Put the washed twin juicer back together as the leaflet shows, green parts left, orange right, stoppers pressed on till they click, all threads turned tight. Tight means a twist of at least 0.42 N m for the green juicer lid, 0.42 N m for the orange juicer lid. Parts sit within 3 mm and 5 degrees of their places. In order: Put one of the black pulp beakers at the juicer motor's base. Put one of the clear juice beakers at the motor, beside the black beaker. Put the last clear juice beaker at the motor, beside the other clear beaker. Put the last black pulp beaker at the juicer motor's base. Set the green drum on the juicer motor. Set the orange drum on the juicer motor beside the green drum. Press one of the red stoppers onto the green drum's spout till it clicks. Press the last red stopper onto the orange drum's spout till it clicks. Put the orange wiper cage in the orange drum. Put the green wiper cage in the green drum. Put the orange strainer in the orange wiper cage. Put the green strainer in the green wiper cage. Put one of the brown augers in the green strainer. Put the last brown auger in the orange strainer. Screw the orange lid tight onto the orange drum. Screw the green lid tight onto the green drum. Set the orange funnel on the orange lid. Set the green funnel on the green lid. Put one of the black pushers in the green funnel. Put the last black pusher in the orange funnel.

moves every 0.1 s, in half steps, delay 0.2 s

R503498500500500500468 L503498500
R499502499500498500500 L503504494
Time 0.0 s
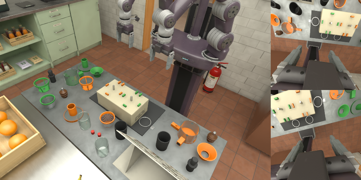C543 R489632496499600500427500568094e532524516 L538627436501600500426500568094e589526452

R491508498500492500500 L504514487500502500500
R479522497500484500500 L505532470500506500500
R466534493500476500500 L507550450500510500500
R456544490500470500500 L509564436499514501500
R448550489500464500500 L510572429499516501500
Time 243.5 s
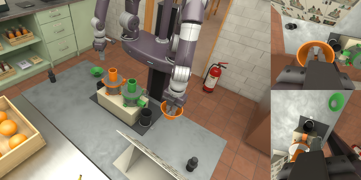C543 R452657488502600499516501599000e478537507 L547657380501600499422501563015e557543419

R461570576502490504500 L415468577503500503500
R467576575502490504500 L416470578
R470576572503490503500 L419472578
R472578569501490501500 L420472579
R475580566500492503500 L420472579
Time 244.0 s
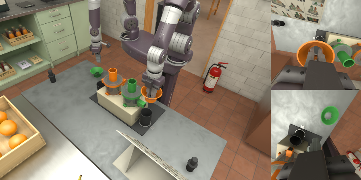C543 R442676508501600499506500600000e458549511 L524649399501600499422501563015e549537434

R475582564499492501500 L422474580
R475580561499492501500 L425474583
R479572553500492503500 L426474584
R484560545503494503500 L426476584
R489542530501496501500 L426478584
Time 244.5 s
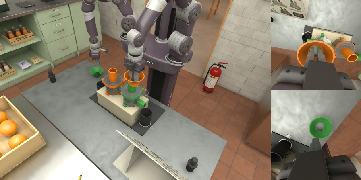C543 R435699525502600499498501600000e439570524 L503642420501600499422502563015e545534445

R494526519 L426478584
R495512509 L428490583503500503500
R497504503 L431508583
R499500501 L443528572
L455542559
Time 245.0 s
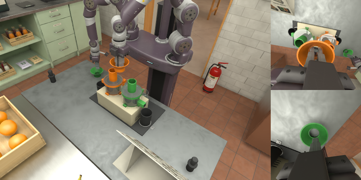C543 R433708531501600500496500600000e439581530 L483638443501600499422502563015e537535452

L469540540
L483528525
L495516512
L499506504
hold
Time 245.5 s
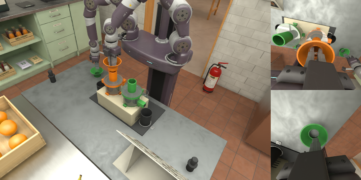C543 R432708532501600500496500600000e440581530 L474647454501600499422501563014e525541456

hold
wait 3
R506498497 L506500497
hold
L506498497
hold
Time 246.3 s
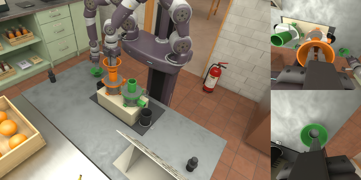C543 R433708531501600500496500600000e440581530 L474648454500600500422500563014e524542456

L503498500
hold
L503502500
L503506500
L501510501
L501510501
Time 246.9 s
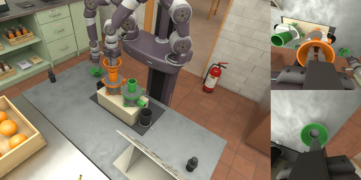C543 R433708531501600500496500600000e440581530 L474648454500600500422500563014e524542456

L503510500
L503510500
L503510500
L503510500
L503510500
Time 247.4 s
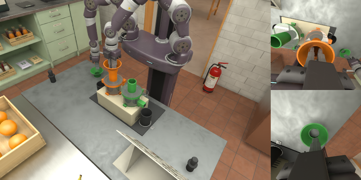C543 R433708531501600500496500600000e440581530 L474651454500600500422500563014e522543456

L503510500
L503508500
L503506500
hold
hold
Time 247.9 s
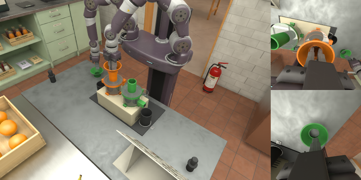C543 R433708531501600500496500600000e440581530 L474654454500600500422500563014e521545456

L503500500501500501493
L503498500501500501493
L501498499500500500495
L503498500
hold
hold
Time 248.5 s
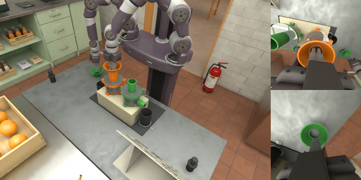C543 R433708531501600500496500600000e440581530 L474654454500600500422500563004e521545456

hold
hold
R495506493
R488518489
R491536492
R497550497
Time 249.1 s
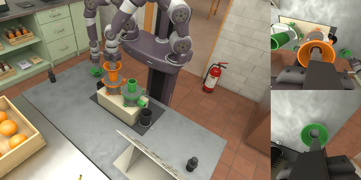C543 R432708531501600500496500600000e440582529 L474654454500600500422500563000e521545456

R501544499
R503530500
R503514500
R503504500501498501519
R500500500
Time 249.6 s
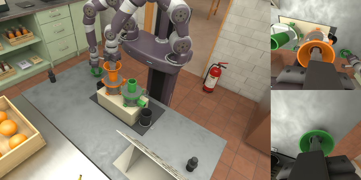C543 R431719530501600500496500600000e437593529 L474654454500600500422500563000e521545456

R503502500
hold
hold
R500492492 L500484500
R496478480500498500500e491480483 L501466499e507496501
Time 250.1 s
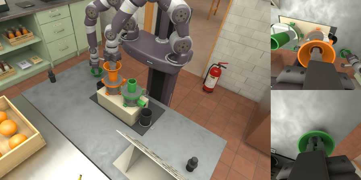C543 R431720530501600500495500600014e440594528 L474654454500600500422500563000e521545456

R488454462500496503500e483456468 L506446497e531478501
R484436446500494503500 L511434494499500501540
R484426434500492500500 L524448479500500500540
R486420428500490500500 L542472460500500500538
R486420426500490500500 L559492440
